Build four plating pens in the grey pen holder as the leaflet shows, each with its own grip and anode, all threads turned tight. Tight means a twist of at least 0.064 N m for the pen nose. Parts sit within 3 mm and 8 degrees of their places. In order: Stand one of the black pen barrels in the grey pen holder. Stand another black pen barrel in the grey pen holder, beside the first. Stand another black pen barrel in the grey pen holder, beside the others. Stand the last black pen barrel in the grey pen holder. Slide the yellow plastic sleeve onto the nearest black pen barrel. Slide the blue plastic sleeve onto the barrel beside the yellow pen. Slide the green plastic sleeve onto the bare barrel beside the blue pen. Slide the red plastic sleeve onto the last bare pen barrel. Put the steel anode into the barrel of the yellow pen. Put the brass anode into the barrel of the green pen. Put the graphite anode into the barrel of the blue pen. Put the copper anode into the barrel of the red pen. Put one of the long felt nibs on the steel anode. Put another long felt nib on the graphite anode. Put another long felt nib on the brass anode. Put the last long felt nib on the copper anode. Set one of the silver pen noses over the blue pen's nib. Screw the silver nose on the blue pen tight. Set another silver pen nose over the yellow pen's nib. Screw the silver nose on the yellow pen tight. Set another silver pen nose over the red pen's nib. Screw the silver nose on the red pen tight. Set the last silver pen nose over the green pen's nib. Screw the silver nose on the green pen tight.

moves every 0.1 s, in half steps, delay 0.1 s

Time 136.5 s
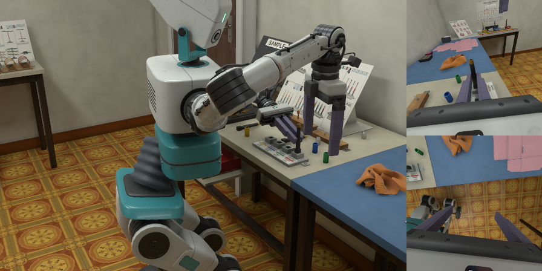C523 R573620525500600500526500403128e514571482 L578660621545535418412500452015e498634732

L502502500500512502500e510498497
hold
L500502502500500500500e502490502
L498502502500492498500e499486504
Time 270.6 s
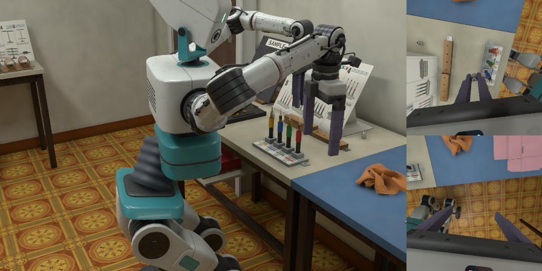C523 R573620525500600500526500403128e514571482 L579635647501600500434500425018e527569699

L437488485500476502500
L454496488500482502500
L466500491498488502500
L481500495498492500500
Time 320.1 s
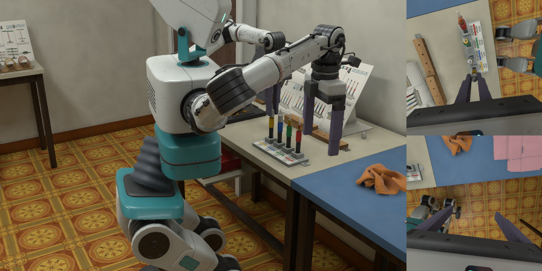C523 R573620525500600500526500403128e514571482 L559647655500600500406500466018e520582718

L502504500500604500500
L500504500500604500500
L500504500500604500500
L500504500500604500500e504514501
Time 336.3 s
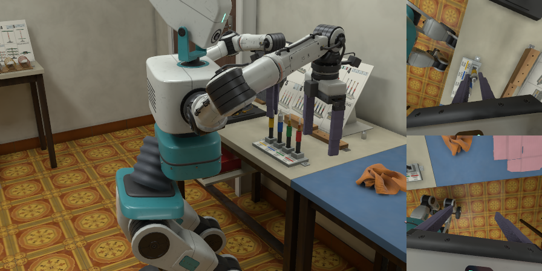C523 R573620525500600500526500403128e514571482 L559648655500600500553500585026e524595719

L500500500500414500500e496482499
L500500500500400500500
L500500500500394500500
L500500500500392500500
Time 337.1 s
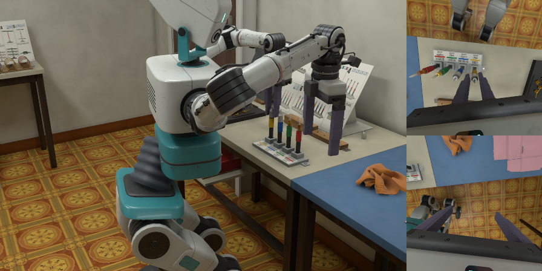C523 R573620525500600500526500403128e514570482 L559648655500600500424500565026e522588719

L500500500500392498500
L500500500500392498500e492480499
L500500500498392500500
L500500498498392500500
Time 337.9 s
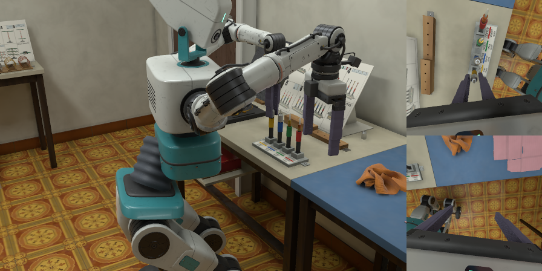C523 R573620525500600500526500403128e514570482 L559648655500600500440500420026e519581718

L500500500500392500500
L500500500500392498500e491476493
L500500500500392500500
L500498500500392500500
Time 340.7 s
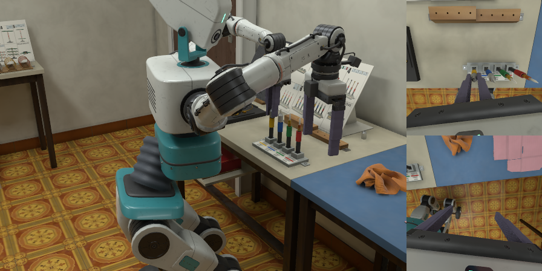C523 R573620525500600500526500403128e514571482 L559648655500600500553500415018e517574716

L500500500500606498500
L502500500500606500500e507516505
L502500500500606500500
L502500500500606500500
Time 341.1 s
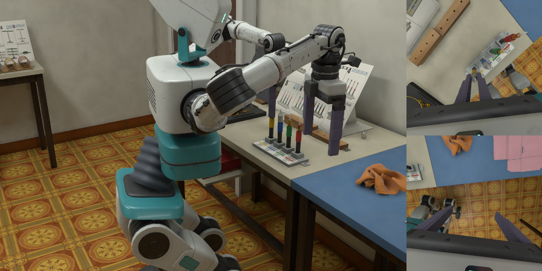C523 R573620525500600500526500403128e514570482 L559648655500600500466500406018e519580718

L500500500500606500500
L500500500500604500500e503514504
L500500500500604500500
L500500500500606500500
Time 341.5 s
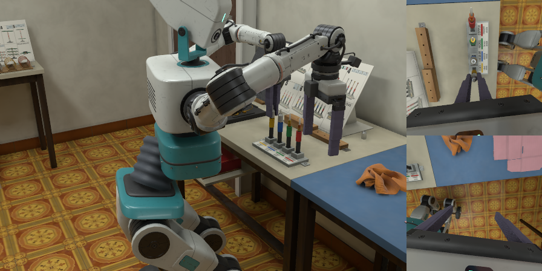C523 R573620525500600500526500403128e514571482 L559648655500600500413500450018e520583718

L502500500500606500500
L502500500500606500500
L500500500500606498500e501510504
L500502500500606498500
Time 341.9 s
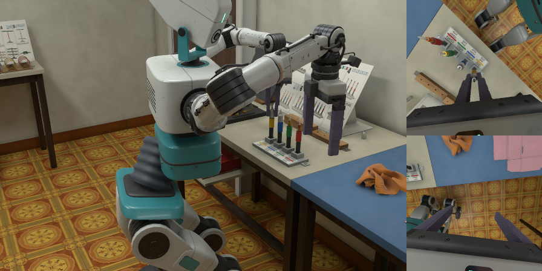C523 R573620525500600500526500403128e514571482 L559648655499600500404499527018e522587719

L502500500500606500500
L502500500500606500500
L502500500500606498500
L500500500500606498500e502508500
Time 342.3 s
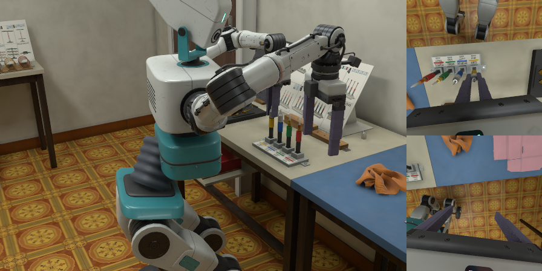C523 R573620525500600500526500403128e514571482 L559648655499600500453500588018e522591719

L500500500500604500500
L500500500500592500500
L500500498500576500500
L500500498500546500500
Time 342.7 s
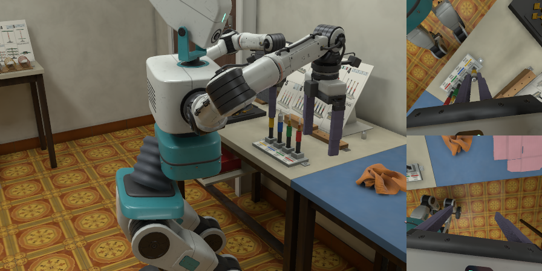C523 R573620525500600500526500403128e514571482 L560648655500600500526500597019e523593719

hold
L500500500
hold
L500500500500502500512
hold
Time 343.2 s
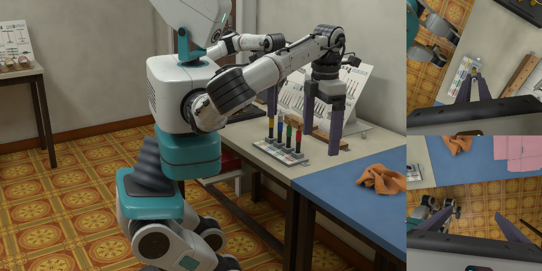C523 R573620525500600500526500403128e514571482 L559648655500600500544500590018e524594719

hold
hold
hold
hold
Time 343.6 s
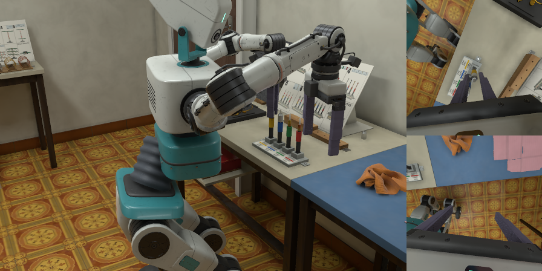C523 R573620525500600500526500403128e514571482 L559648655500600500545500589030e524594719

L500478500
L502454500500498498500
L522440501497494494500
L547442504495488491504
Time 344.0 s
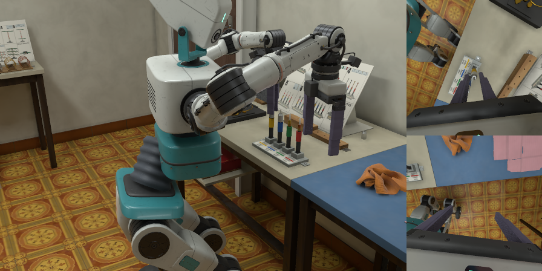C523 R573620525500600500526500403128e514571482 L560643655501600500545500590030e523592719

L576460506494482487500e505482489
L598482508493476481505e508488487
L611496511493472477500
L613502510494472475500
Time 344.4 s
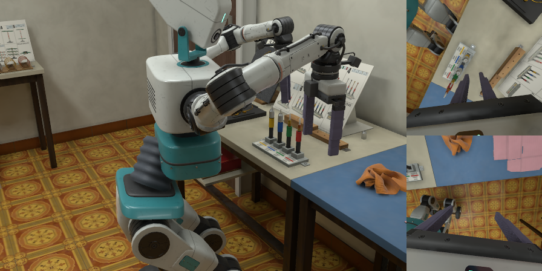C523 R573620525500600500526500403128e514571482 L575635656511599496532500595035e525588716

L613508510494474475500
L613512510496474474500
L611518513496472474500
L609522513498472474503
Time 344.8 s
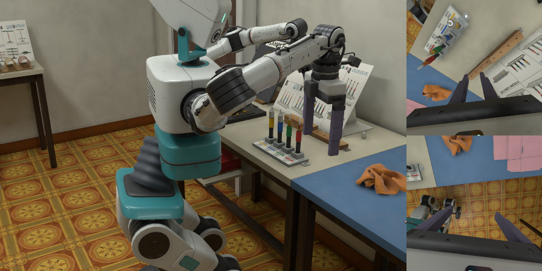C523 R573620525500600500526500403128e514571482 L599636658528596496512500599035e529590712

L607526513500474474500
L605532514502474473500
L603538514502472473500
L599546512502472473500
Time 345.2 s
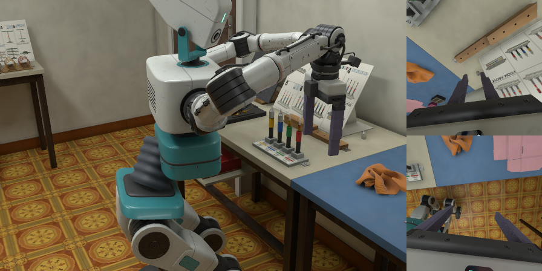C523 R573620525500600500526500403128e514571482 L625642662547588505489499599038e536595703

L593554513504474473500
L583564513506474473500
L568566511507476477500
L552564509507480479500
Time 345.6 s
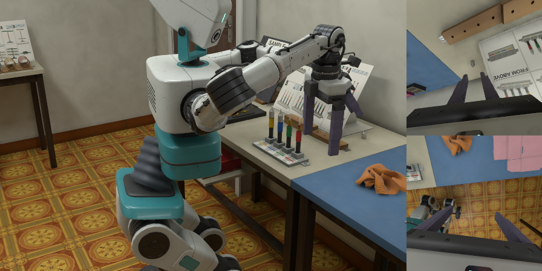C523 R573620525500600500526500403128e514571482 L644655665559578519469500595038e542603692

L535554507506484483500
L521540503504488487500
L510522501
hold
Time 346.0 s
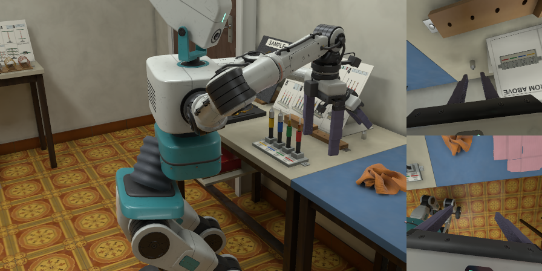C523 R573620525500600500526500403128e514571482 L651664667564571529459500591038e544608687

hold
hold
hold
L500522500500500500491
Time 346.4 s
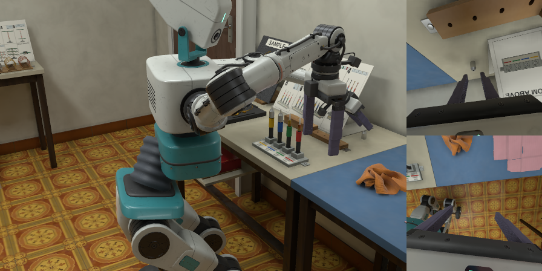C523 R573620525500600500526500403128e514571482 L651665667565571529459500591038e544609686

L498544500
L500550500
L500540502
L500522500
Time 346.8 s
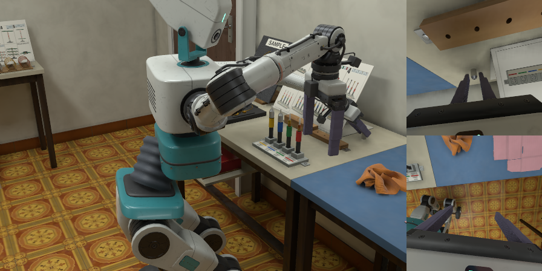C523 R573620525500600500526500403128e514571482 L651673667564571529459500591029e544613686

hold
hold
L500500500500500500471
hold
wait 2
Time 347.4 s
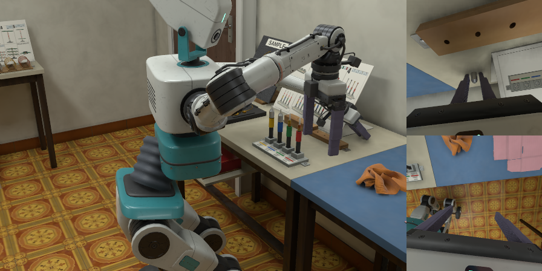C523 R573620525500600500526500403128e514571482 L651675667565571529459500591029e544614685

hold
hold
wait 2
L487482494
L472462488
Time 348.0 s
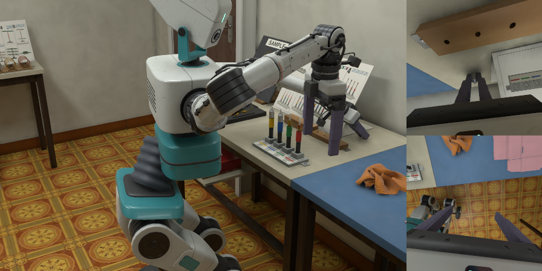C523 R573620525500600500526500403128e514571482 L651675667565571529459500591018e544614685

L457442480
L445434471498502500500
L434432463500508502500
L427438458500514502500
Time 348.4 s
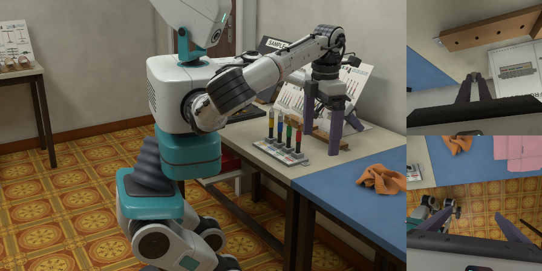C523 R573620525500600500526500403128e514571482 L641662661566570528461501592018e541604695

L427442454500516502500
L425446452500514502500
L422448450500514502500
L422452450500516502500
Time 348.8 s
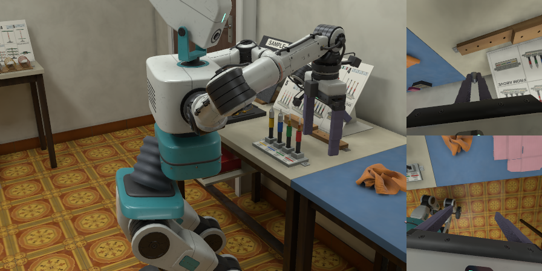C523 R573620525500600500526500403128e514571482 L626651652568570521470500595018e538598700

L420454449500516500500
L418458449500516500500
L418462447500516502500
L418464445500516502500
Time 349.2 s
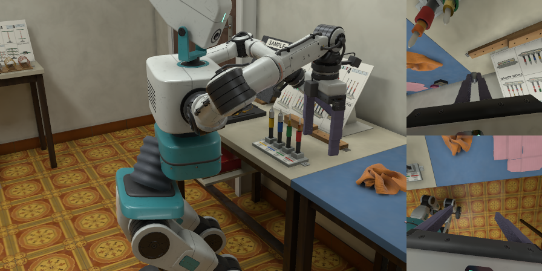C523 R573620525500600500526500403128e514571482 L609641641570570513482500598018e535592703

L415470443500516502500
L415476443500514502500
L424482448500514502500
L435488455500512502500
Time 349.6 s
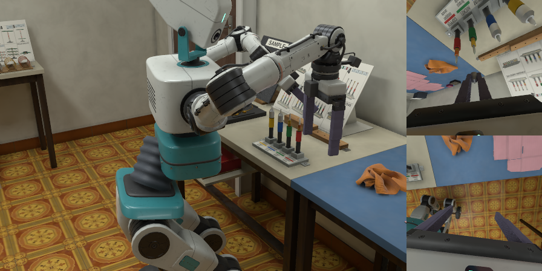C523 R573620525500600500526500403128e514571482 L591634629571570505493500600018e535586701

L451494465500508502500
L468498474500506500500
L484500486
hold
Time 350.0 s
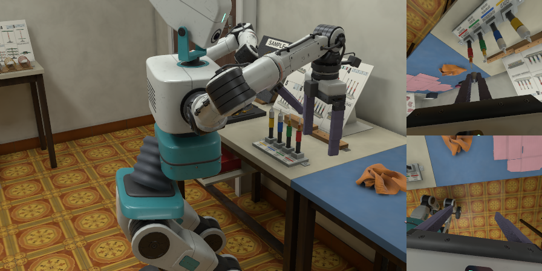C523 R573620525500600500526500403128e514571482 L580632621571570500500500600018e536583696

hold
hold
hold
L502510500
L502520498
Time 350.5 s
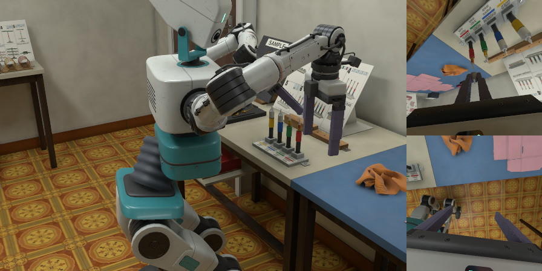C523 R573620525500600500526500403128e514571482 L579632621571570500501500600018e536583696

L502526498
L500528500
L500530500
L500528500
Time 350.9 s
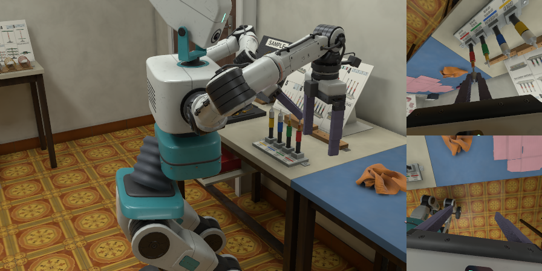C523 R573620525500600500526500403128e514571482 L579637621571570500501500600018e537585696

L500524500
L500520500
L500518500
L498520500
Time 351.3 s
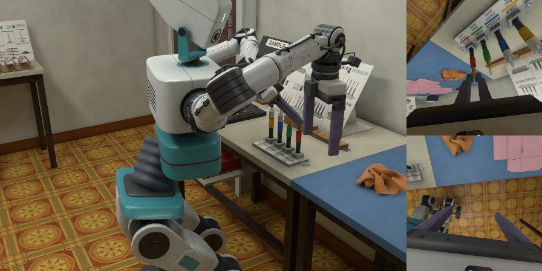C523 R573620525500600500526500403128e514571482 L580643621571570500501500600018e538588696

L500518500
L500514500
L500508500
hold
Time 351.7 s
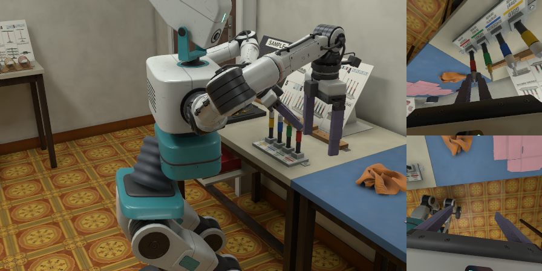C523 R573620525500600500526500403128e514571482 L579646621571570500501500600018e539590695

hold
L500500500
hold
L502500500500500500500
hold
L500500500500500500513
hold
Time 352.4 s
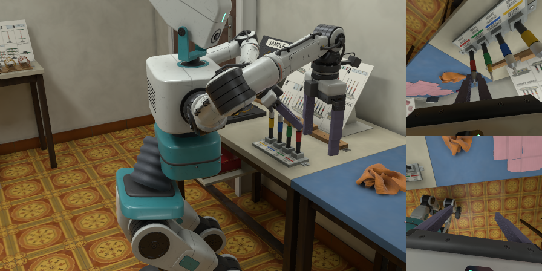C523 R573620525500600500526500403128e514571482 L579646621571570500501500600018e539590695

hold
hold
hold
hold
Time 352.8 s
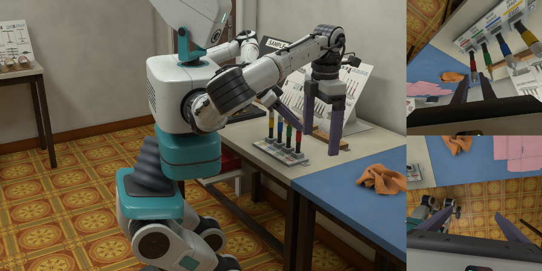C523 R573620525500600500526500403128e514571482 L579646621571570500501500600031e539590695

L500480500
L500458500498498502500
L500446502499486506500
L499448506499472508500
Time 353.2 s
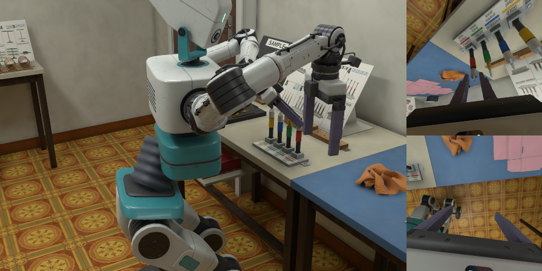C523 R573620525500600500526500403128e514571482 L579642621571571500500500600031e538587696

L497468506498456512500e504456443
L495488509496442517500e498438430
L493494509495436519500e488430427
L493494509492436517500e483438434
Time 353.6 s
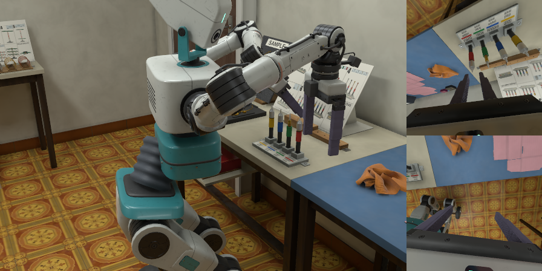C523 R573620525500600500526500403128e514570482 L579634622560577519469501595031e538577684

L493496509490436516500e484454442
L493496505488436516500e489472451
L492496503486438514500e490482461
L494498501483438510503e494488469
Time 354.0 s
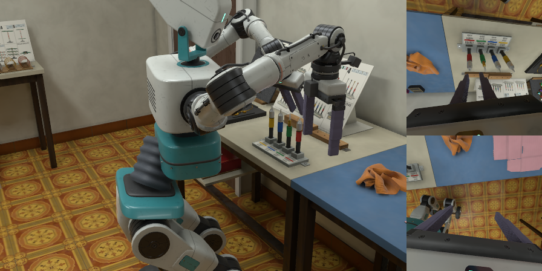C523 R573620525500600500526500403128e514570482 L577633624535586538427500569031e535567671

L496498501483436508500
L498498498483436506500
L499500496480438505500
L501500496480438503500
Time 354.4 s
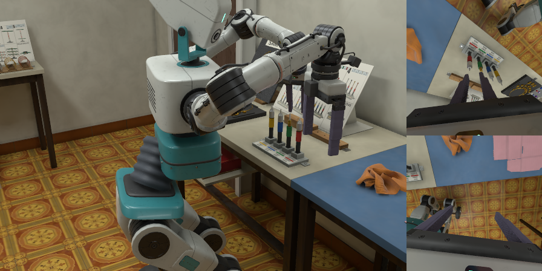C523 R573620525500600500526500403128e514571482 L576633624510592537404500526034e535567666

L501502496482436499500
L503504495481436497500
L505506493481438495500
L505508493481438493500e496496531
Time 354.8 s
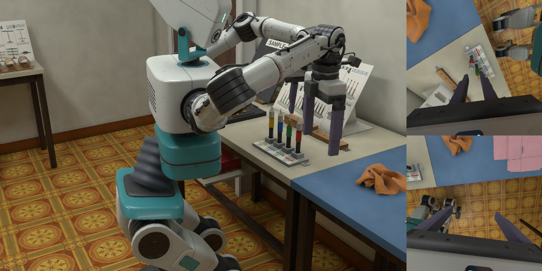C523 R573620525500600500526500403128e514571482 L577633623495597524402500478034e537569668

L503508494482436490500
L503506495484436490500
L505506495486442490500
L506506497488450490500
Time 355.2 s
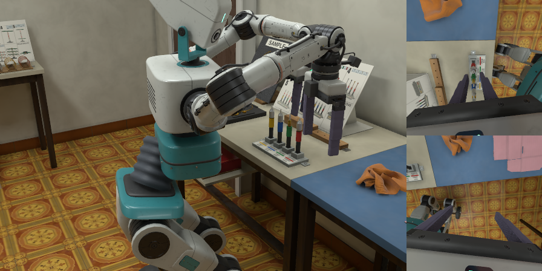C523 R573620525500600500526500403128e514571482 L578635621494600506428500431034e535568677

L504504497492460489500
L502502498495472493500
L502502498497486496500
hold
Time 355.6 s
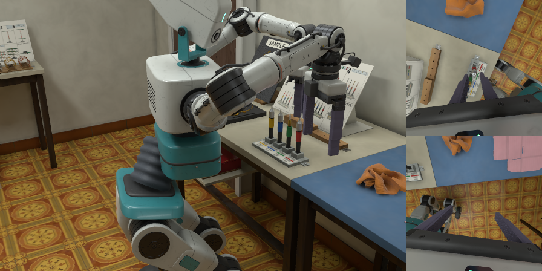C523 R573620525500600500526500403128e514571482 L578636621500600501447500415034e533567680

hold
L500498502500500500500
hold
L500500500
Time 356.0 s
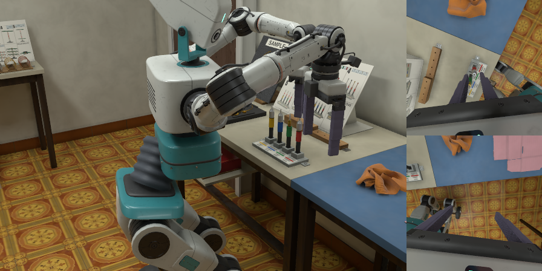C523 R573620525500600500526500403128e514571482 L579636621500600500449500414034e533566681

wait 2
L500514500500500500496
L498530500
L498538500
L500538500
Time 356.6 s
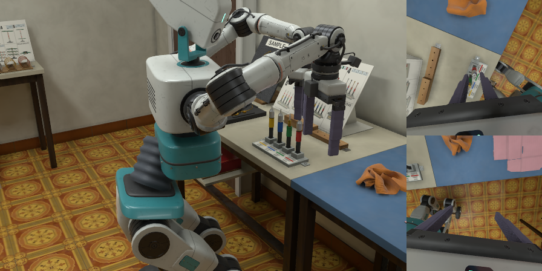C523 R573620525500600500526500403128e514571482 L578639621500600500449500414030e534568681

L500534502
L500528500
L500514500
hold
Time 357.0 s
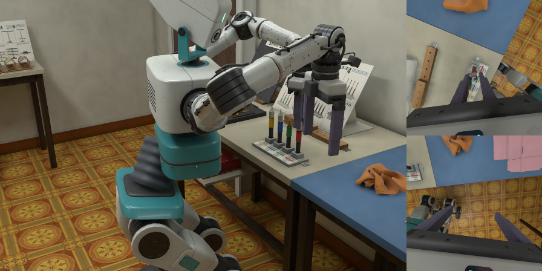C523 R573620525500600500526500403128e514571482 L578646621500600500449500414030e535570682

hold
L500500500500500500470
hold
hold
hold
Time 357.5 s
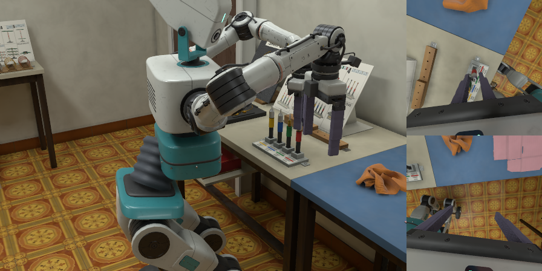C523 R573620525500600500526500403128e514571482 L578647621500600500449500414018e535571682

hold
L500502500
L500504500
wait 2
L500504500500530500500e500502502
L500504500500562500500
L500504500500584500500
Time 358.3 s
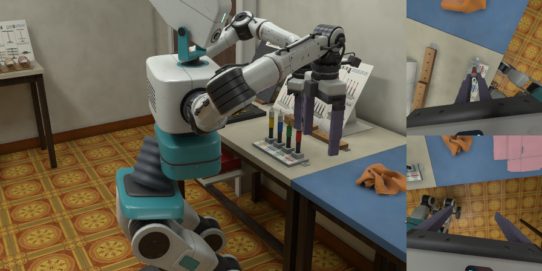C523 R573620525500600500526500403128e514571482 L578647621500600500442500419018e535571682

L500504500500596500500
L500504500500602500500
L500504500500604502500
L500504500500604502500e507520505
